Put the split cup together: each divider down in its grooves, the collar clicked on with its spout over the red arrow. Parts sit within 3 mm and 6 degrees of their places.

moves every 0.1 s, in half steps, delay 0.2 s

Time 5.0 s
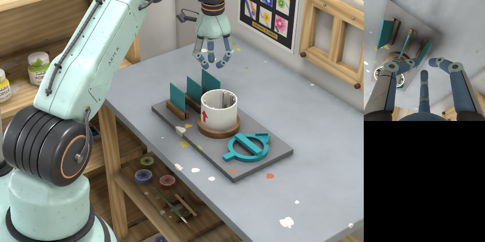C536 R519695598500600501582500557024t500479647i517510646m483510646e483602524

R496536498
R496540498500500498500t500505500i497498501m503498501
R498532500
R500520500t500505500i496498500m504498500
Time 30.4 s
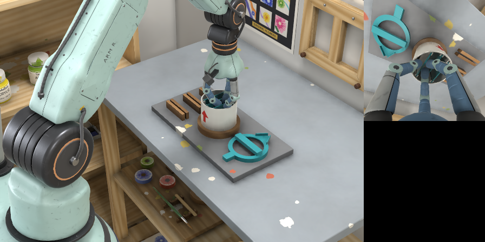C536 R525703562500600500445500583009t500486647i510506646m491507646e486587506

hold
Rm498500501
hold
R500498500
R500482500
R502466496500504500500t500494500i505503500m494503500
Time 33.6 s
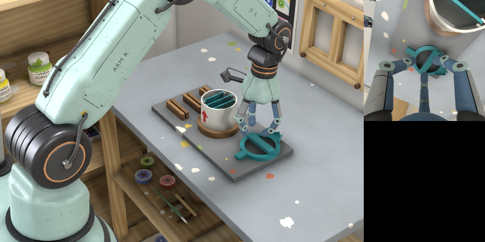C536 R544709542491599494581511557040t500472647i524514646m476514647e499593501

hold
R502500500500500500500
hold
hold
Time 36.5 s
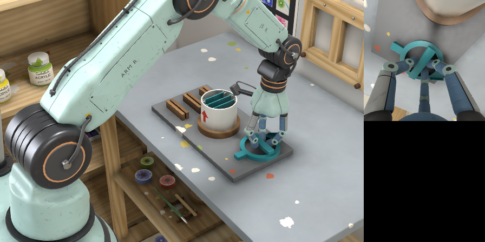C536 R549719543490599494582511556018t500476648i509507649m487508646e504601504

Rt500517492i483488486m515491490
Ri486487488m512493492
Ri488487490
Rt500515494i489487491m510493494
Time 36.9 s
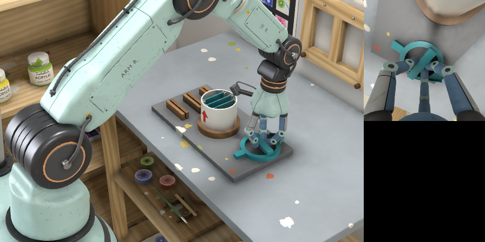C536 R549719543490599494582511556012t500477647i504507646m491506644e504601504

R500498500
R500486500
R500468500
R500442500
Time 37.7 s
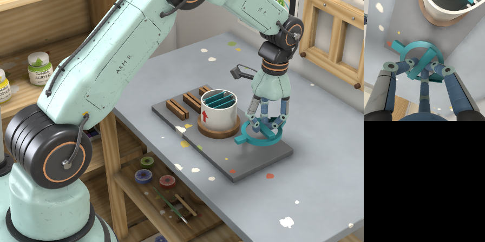C536 R549702543491599494579511561011t500478647i504507646m492505644e499593500

R489458511500422500500
R482478516500416500500
R478488518498414500500i491485491m509492494
R474496519498414502500
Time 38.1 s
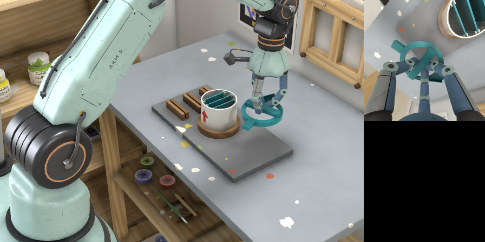C536 R547692545496599491536510593011t500477647i504507646m492505644e494588499

R474498521500412502500
R474500519500414500500
R472500519500414500500
R472500519500414500500
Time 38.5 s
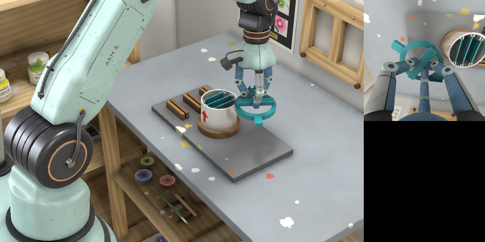C536 R542691549502599489479511597011t500477647i505506646m492505644e490586500

R474500521500414500500
R474500519500414500500
R474500519500414500500
R474500519500414500500i492485492m508492495
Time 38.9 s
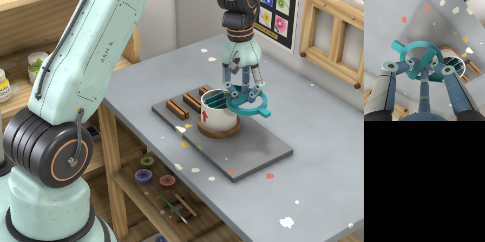C536 R536692554510599493419512557011t500477647i505506646m492505644e484582500

R474500519500414502500
R474500517502416502500
R474500519502414500500
R469504523500414500500
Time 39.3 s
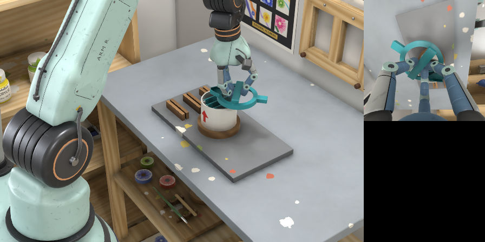C536 R531692557512599499401512504011t500477647i505506646m492505644e482581500

R465508528500420500500
R467516525500448500500
R476520517502478500500
R489514509
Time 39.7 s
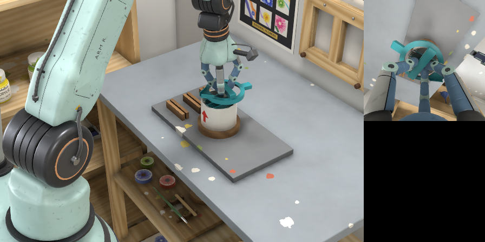C536 R523693563510599506416512447011t500477647i505506646m492505645e479579500

hold
R500502500t500517492i493485492m507492494
R500500500500500500500
hold
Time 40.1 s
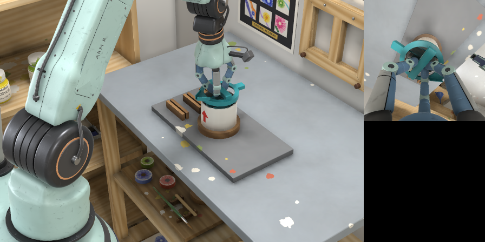C536 R521695565510599507419512443011t500477647i505506646m492505644e479580501

Rt500518492m506492495
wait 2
R500502498498498498500
R498508496498494496500
R498510496499490494500
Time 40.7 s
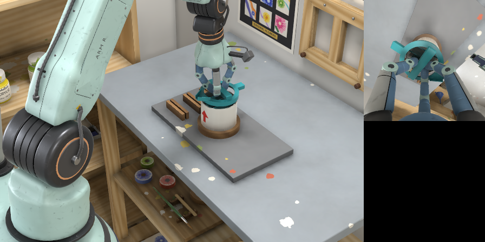C536 R521695565510599507419512443011t500477647i505506646m492505644e479580501

R500510498500492496500m505492496
R500510500
R500512498
R500510500
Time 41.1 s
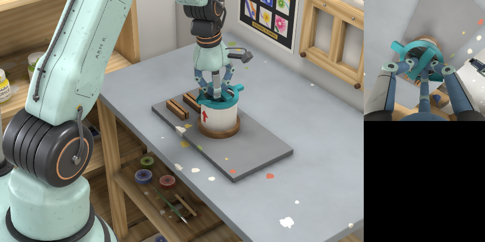C536 R521697564513599507423515438011t500477647i505506646m492505644e479580502

R500506500
hold
hold
R500502500t500515493i492491494m504494496
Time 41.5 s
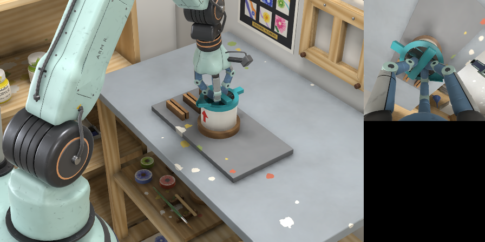C536 R521700564513599508423515438011t500477647i505506646m492505644e479581503

R500504500t500506498i498495498m501497499
Rt500499500i501500500m499500500
Rt500497500i503501500m498501500
Rt500495500i505502500m496502500
Rt500492499i518508500m487507501
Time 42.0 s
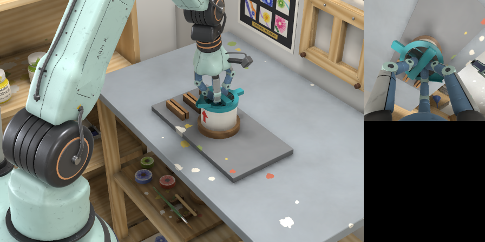C536 R521700564513599508423515438013t500476647i505507646m491506645e479581503

Ri518507500m487507502
Rt500500499i513505500
R500488500t500505500i505501500m496502501
R502476502498500502500t500506500
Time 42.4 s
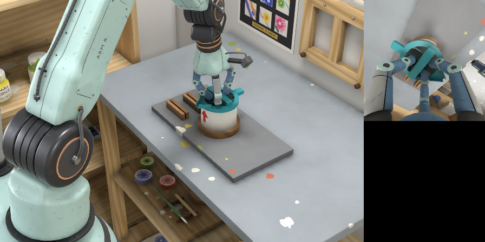C536 R521700564513599508423515438033t500468647i518512646m482511645e479581503

R513472509493504509500
R522476519490510519500
R522492519492508519500m499500500
R515510514495504511500
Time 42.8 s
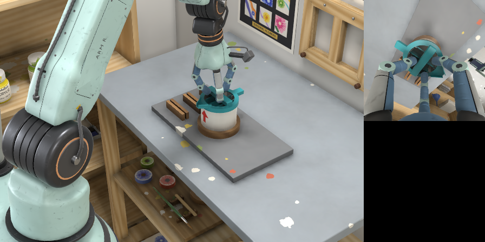C536 R523695565508600504421509440036t500474647i523513646m478513646e481583504

R507516507
R502514502
R500514500
R502520500m500500501
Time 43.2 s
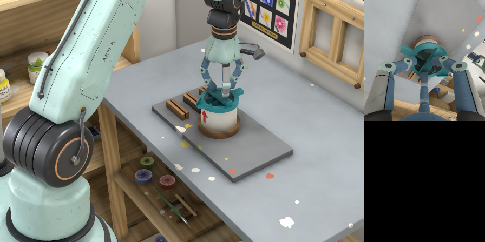C536 R525696568500600500418500442037t500474647i523513646m478513646e484587507

R502524500i499500501
R500526500
R502528500
Ri499500502m501501502
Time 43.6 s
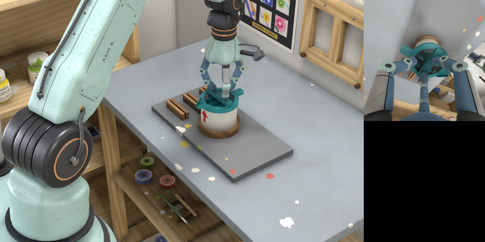C536 R525697568500600500418500442037t500474647i523513645m477513645e485587507

Rm501501503
Ri500500503
R502524500
R502512500m501502503
R502494500t500493500i506504503m495506503
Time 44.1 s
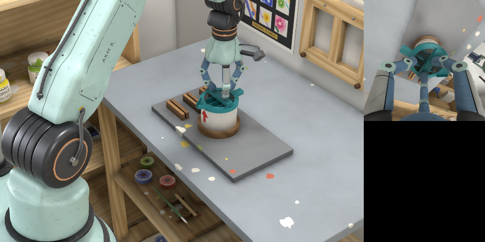C536 R525697567500600500418500442036t500474647i523513646m477512646e485587507

R500460500t500488500i513508502m488510502
R498422498i512507500m487508500
R491404489i507504498m493503498
R482406478i502501498m498499498
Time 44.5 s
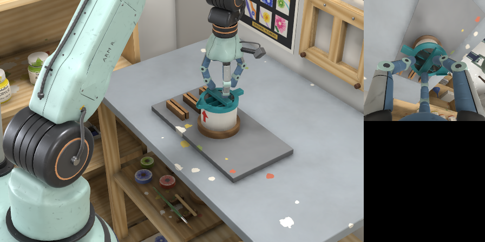C536 R525693568500600500418500442047t500468647i527516649m474517649e484585506

R470418460i500500499
R463434450
R467458456
R477478471
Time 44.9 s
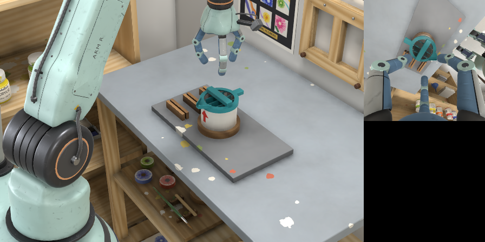C536 R520671561501600501418501442061t500462647i533519647m467519647e474573493

R489492487
hold
hold
hold
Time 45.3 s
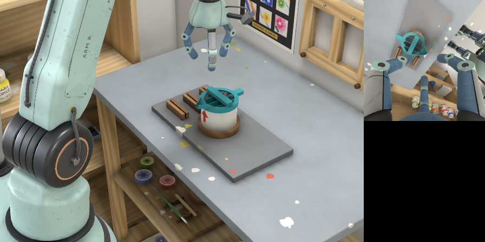C536 R516667555501600501418501442061t500462647i533519647m467519647e471571488

hold
hold
hold
hold
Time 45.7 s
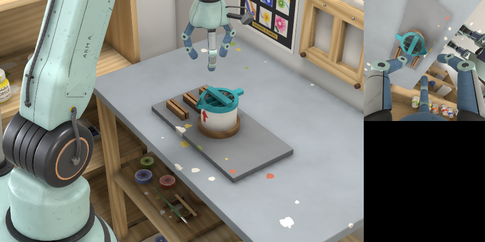C536 R516667555501600500419501442061t500462647i533519647m467519647e471571489

hold
hold
hold
hold
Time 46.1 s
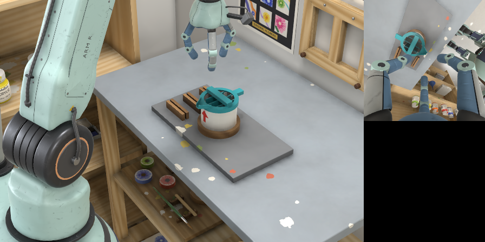C536 R516667555501600500419501442061t500462647i533519647m467519647e471571489

done
